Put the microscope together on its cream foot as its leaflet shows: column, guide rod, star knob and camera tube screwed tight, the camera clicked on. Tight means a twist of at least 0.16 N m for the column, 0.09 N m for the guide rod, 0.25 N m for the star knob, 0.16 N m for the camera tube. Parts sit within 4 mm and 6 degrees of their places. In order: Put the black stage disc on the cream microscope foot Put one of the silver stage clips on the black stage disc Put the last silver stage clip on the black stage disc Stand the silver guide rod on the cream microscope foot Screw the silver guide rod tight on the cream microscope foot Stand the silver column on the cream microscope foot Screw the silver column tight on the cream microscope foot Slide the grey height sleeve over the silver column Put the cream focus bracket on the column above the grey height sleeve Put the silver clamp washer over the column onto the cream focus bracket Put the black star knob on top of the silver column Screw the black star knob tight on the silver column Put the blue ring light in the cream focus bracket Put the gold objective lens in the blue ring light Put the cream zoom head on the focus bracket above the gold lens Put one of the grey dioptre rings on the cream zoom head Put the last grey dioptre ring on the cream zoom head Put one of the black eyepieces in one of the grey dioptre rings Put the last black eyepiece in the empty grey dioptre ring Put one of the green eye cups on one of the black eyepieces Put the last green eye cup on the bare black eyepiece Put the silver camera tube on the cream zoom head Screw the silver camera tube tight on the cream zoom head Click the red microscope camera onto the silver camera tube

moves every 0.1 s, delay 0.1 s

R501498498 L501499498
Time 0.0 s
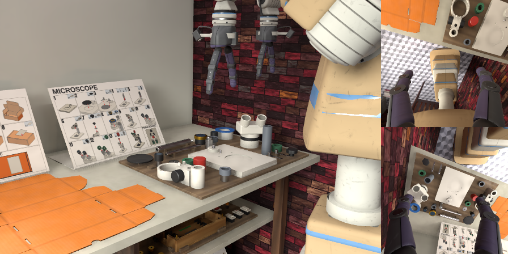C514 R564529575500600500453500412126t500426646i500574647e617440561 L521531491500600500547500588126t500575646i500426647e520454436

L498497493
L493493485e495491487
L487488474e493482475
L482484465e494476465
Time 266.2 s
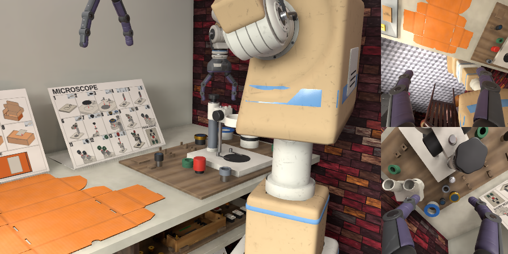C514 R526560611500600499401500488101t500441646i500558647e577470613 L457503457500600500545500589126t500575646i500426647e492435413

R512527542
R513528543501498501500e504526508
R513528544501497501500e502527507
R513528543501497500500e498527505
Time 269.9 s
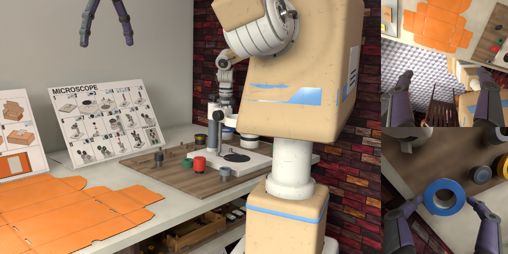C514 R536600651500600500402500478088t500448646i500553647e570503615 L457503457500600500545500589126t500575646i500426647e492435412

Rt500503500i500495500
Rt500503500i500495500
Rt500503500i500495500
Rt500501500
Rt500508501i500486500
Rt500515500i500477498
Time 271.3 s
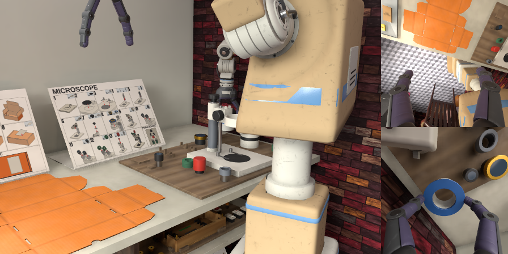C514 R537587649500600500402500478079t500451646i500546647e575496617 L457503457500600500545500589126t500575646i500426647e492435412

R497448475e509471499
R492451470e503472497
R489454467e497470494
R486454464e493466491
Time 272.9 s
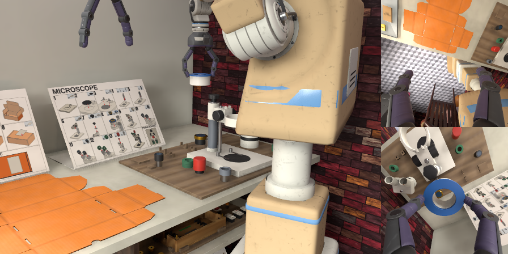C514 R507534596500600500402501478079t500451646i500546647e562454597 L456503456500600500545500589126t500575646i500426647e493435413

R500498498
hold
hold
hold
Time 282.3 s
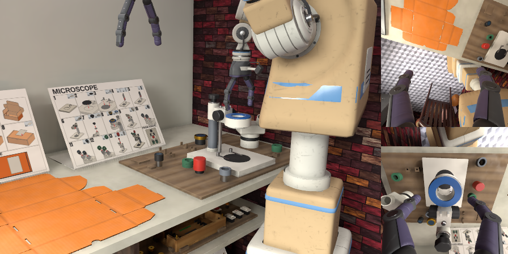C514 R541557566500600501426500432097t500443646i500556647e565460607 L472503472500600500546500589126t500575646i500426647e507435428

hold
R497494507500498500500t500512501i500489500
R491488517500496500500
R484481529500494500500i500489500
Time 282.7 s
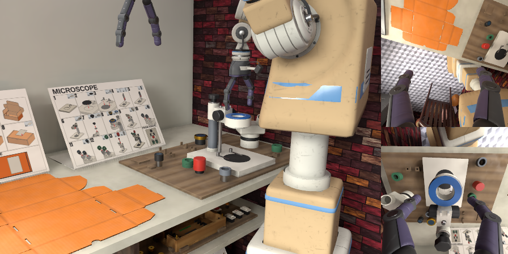C514 R540556567500600501427501432092t500446646i500554647e566459607 L471503472500600500546500589126t500575646i500426647e507435428

R479476538500492500500t500504500i500495500
R477474542500491501500t500494500i500497500e517491506
R476475545500491501500t500501500i500489499e512491501
R476481548501492500500i500499500
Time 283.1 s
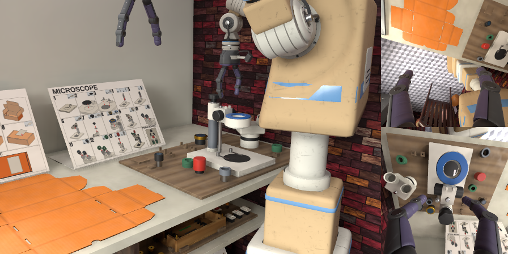C514 R532548581500600500435500424074t500453647i500544647e573457611 L471503472500600500546500589126t500575646i500426647e507435428

R478490550501493500500t500500499i500501500
R483504551501494500500t500502499i500505500
R486515552501496501500
R491526551e491524511
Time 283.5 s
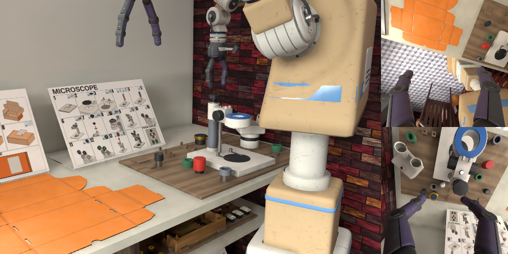C514 R523544601500600499443499418072t500454646i500542647e574457612 L471503472500600500546500589126t500575646i500426647e507435428

R493531547502499501500e490531513
R495534545e488533511
R495535544501499500500e486535508
R494535537e484536504
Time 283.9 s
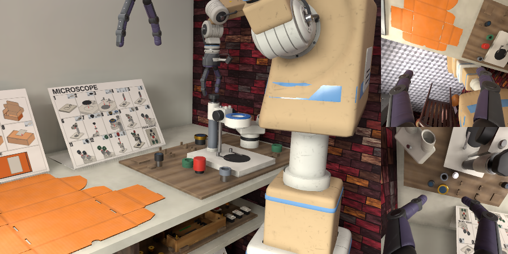C514 R519556622500600499444500417071t500456646i500543646e571468617 L472503472500600500546500589126t500575646i500426647e507435428

R492538529501498501500e482538501
R490541512501496501500e481537497
R488543497501494501500e481536494
R487541484502494500500e480534492
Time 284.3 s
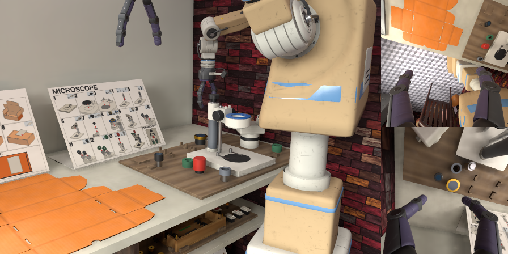C514 R515571634500600499447499415071t500456646i500543646e565482618 L472503472500600500546500589126t500575646i500426647e507435428

R488539480501494501500e484530490
R492531484501496501500
R496524490
R499512495
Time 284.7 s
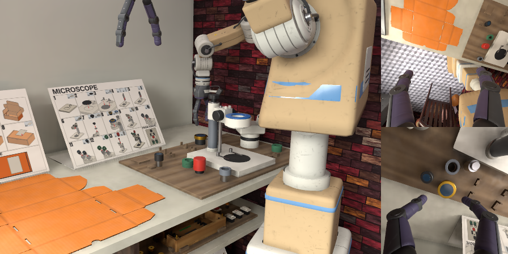C514 R510587628500600500454500411071t500456646i500543646e559493615 L471504472500600500546500589126t500575646i500426647e507435428

hold
hold
hold
hold
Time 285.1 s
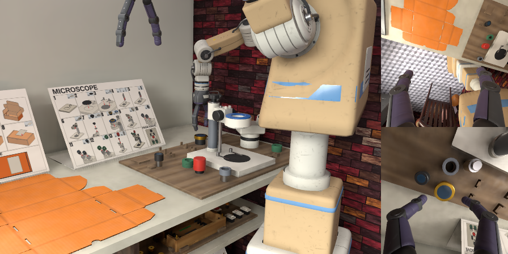C514 R510591627500600500454500411071t500456646i500543646e558496614 L472503472500600500546500589126t500575646i500426647e507435428

R501505499
R501512499499499500500
R502517499
R502518499500500500500
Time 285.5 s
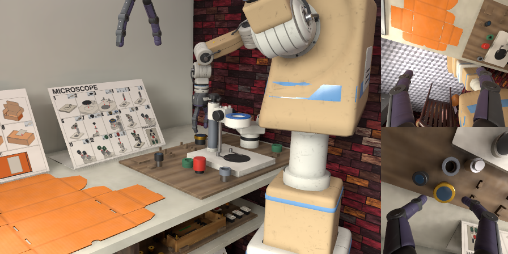C514 R510594627500600499455499411071t500456646i500543646e557498613 L471503472500600500546500589126t500575646i500426647e507435428

R502516499
R501512499
R501507499
hold
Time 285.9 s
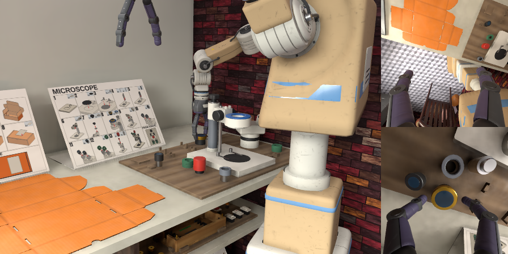C514 R510601627500600500454500411071t500456646i500543646e556503612 L471503472500600500546500589126t500575646i500426647e507435428

R502499499
hold
Rt500505500i500495500
hold
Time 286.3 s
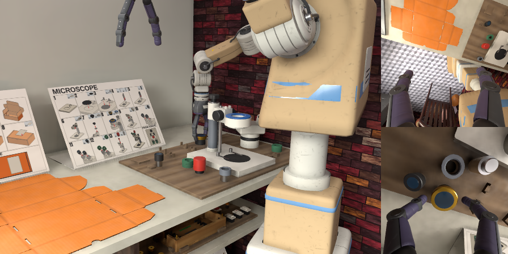C514 R510601627500600500454500411071t500456646i500543646e556503612 L472503472500600500546500589126t500575646i500426647e507435428

Rt500505500i500495500
Rt500505500i500495500
Rt500505500i500495500
Rt500505500i500495500
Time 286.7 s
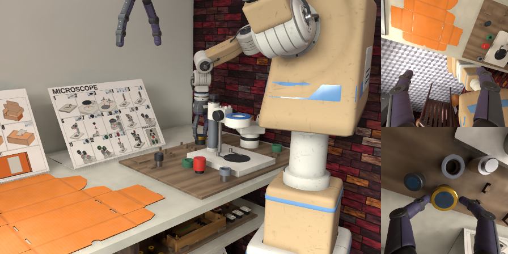C514 R510601627500600500454500411057t500463646i500537646e556503612 L471503472500600500546500589126t500575646i500426647e507435428

Rt500505500i500495500
Rt500499500i500495500
Rt500503500
Rt500510498i500486497
Rt500517496i500477494
Rt500518496i500476493
Rt500518496i500475493
hold
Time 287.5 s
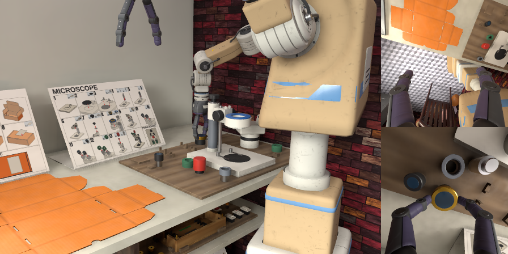C514 R510601627500600500454500411049t500467646i500533646e556503612 L472503472500600500546500589126t500575646i500426647e507435428

R501496499i500474493
R501487499
R502476498
R503463496
R503452494
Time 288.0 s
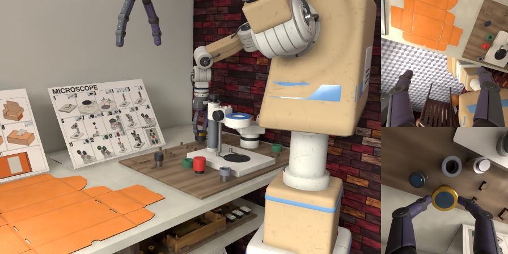C514 R510595627500600500454500411049t500467646i500533646e557500613 L471503472500600500546500589126t500575646i500426647e507435428

R503444492
R504441490
R504440489
R504441489e503464493
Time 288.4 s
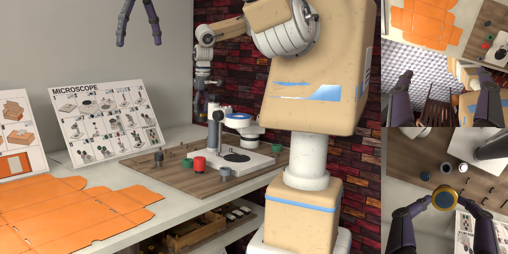C514 R511574624499600500454500411049t500467646i500533646e561487616 L472503472500600500546500589126t500575646i500426647e507435428

R503439489e501459487
R505440488e503457484
R509444484e507459484
R514445478e512459485
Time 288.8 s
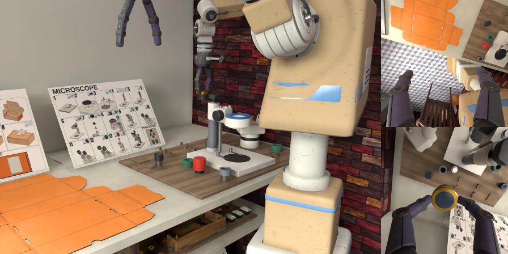C514 R512550620499600500454500411049t500467646i500533646e565471614 L471503472500600500546500589126t500575646i500426647e507435428

R521454471e519462488
R527461465e524467492
R533470461e527472495
R535477458e526478497
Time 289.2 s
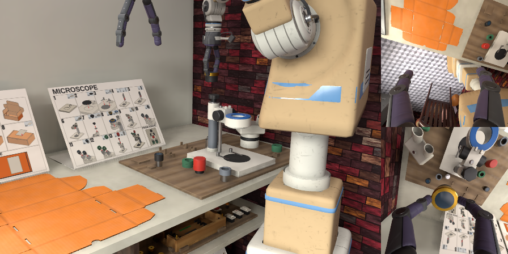C514 R520532608499600500454500411049t500467646i500533646e574455610 L472503472500600500546500589126t500575646i500426647e507435428

R536486454e523484499
R535494451e516492500
R529508452e504500502
R522521454e491505501
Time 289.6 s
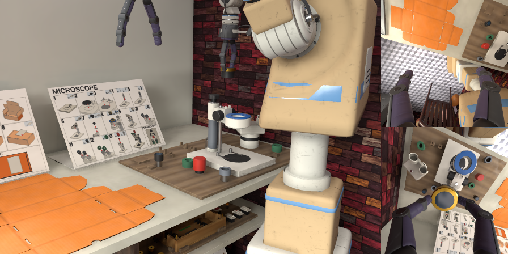C514 R534528590499600501454500411049t500467646i500533646e585448610 L472503472500600500546500589126t500575646i500426647e507435428

R516534455e478512500
R511541459e468519498
R507540465
R505537471
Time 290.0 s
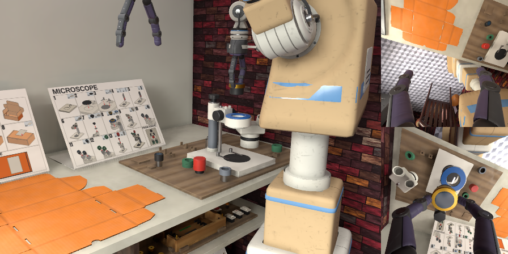C514 R540542573500600501454501411049t500467646i500533646e578451610 L471504472500600500546500589126t500575646i500426647e507435428

R504531480
R503523490
R502513496
R502504499
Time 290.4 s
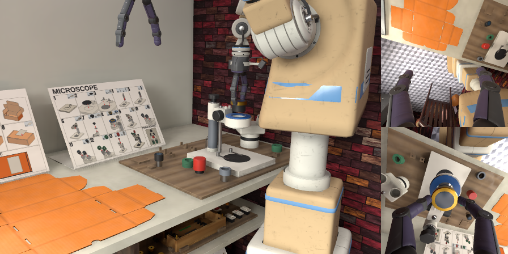C514 R541554566500600500454500411049t500467646i500533646e567458607 L471503472500600500546500589126t500575646i500426647e507435428

hold
hold
hold
R500501500
R500503500
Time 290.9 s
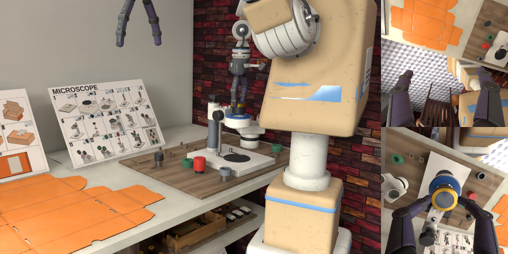C514 R541555566500600500454500411049t500467646i500533646e566459608 L472503472500600500546500589126t500575646i500426647e507435428

R501504499
R501504499500500501500
R501504499
R501504500
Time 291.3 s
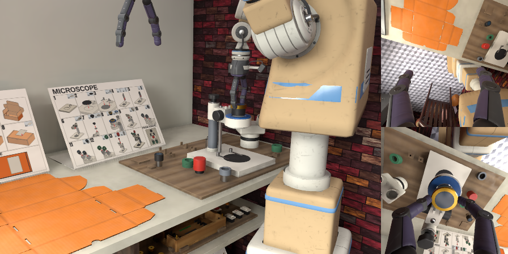C514 R541557566500600500454499411049t500467646i500533646e565461608 L471503472500600500546500589126t500575646i500426647e507435428

R501504500
R501504500
R501504500
R501504499
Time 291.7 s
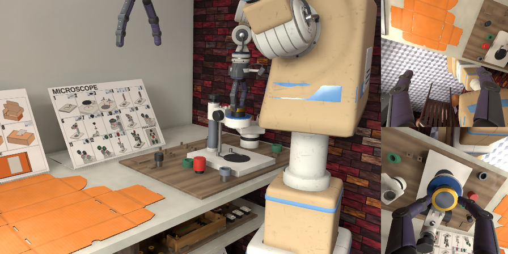C514 R541559566499600500454499411049t500467646i500533646e564462608 L471503472500600500546500589126t500575646i500426647e507435428

R501504499
R501504500
R501504500
R502504500
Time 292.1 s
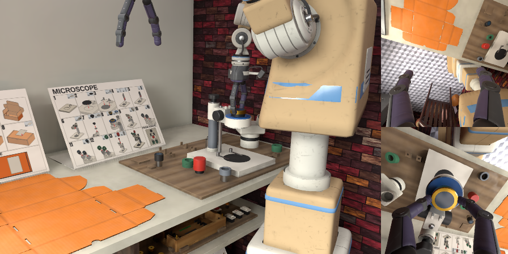C514 R541561566499600500454499411049t500467646i500533646e563464608 L471503472500600500546500589126t500575646i500426647e507435428

R502504500
R501504500
hold
R501499500
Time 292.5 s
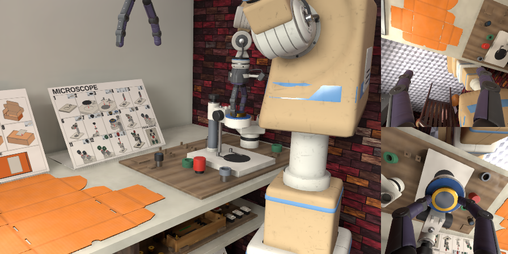C514 R541563566499600500454499411049t500467646i500533646e562465608 L471503472500600500546500589126t500575646i500426647e507435428

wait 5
Rt500514497i500479495
R501499499t500505499i500492499
R501498499t500499500i500501500
Rt500497500i500503500
Rt500496500i500505500
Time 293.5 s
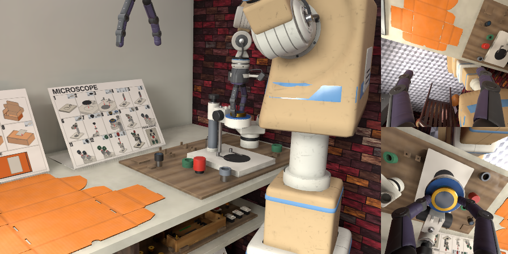C514 R541563566499600500454499411051t500466646i500533647e562465608 L471503472500600500546500589126t500575646i500426647e507435428

Rt500492500i500508500
Rt500494500i500506500
hold
hold
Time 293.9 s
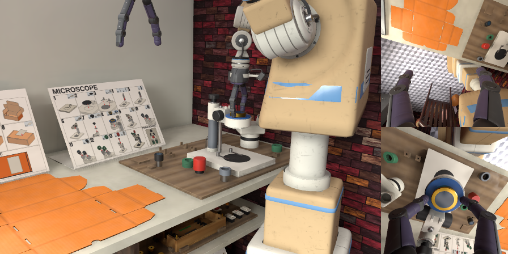C514 R541563566499600500454499411066t500458646i500541647e562465608 L471503472500600500546500589126t500575646i500426647e507435428

hold
R501498500
R501493500
R501486500
R502480500
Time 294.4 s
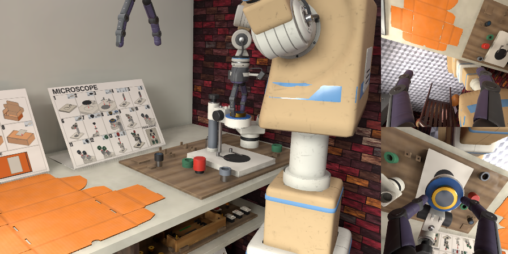C514 R541562566499600500454499411067t500458646i500541647e562465608 L471503472500600500546500589126t500575646i500426647e507435428

R502476499
R501478499
R501483499
R501490500
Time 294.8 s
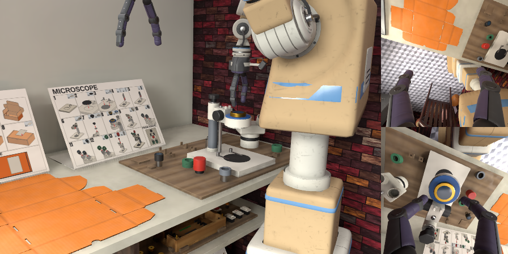C514 R541553566499600500454499411067t500458646i500541647e566459608 L472503472500600500546500589126t500575646i500426647e507435428

hold
hold
hold
B498502500
B489507500
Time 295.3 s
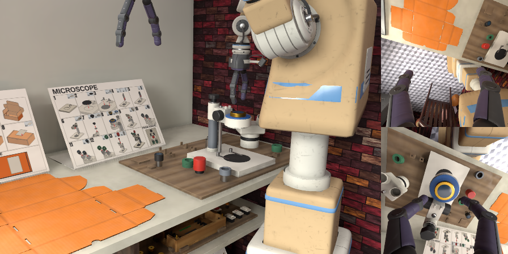C514 R541552566499600500454499411067t500458646i500541647e568458608 L471503472500600500546500589126t500575646i500426647e507435428

B477515500
B465522500
B456528500
B451530500
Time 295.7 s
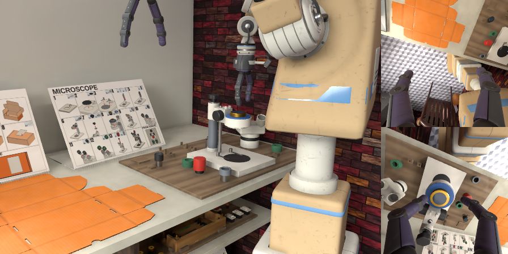C514 R546552558499600499454499411067t500458646i500541647e573458599 L476503464500600500546500589126t500575646i500426647e513435419

B450532500
B455529501
B463524501
B474516500
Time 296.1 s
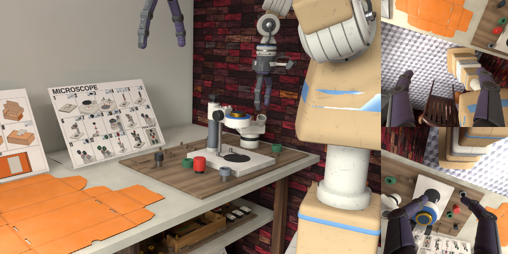C514 R558552537499600500454499411067t500458646i500541647e584458580 L489503443500600500546500589126t500575646i500426647e524435400

B487508500
hold
hold
hold
